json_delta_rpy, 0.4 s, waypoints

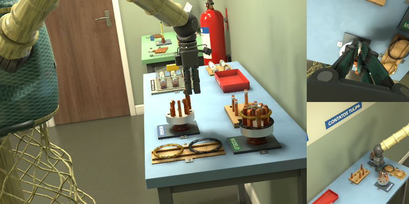R 688 -343 1034, 0 1 -100, -13 -99 -1, 9. Base. Camera 371 -1821 1493, 11 95 -31, 98 -16 -13

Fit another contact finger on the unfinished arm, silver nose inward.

{"arm": {"position": {"x": 0.2, "y": -0.3, "z": -13.6}, "grip": 0.00}, "base": {"forward": 0.1, "left": 0.0, "turn_left": 0.0}}
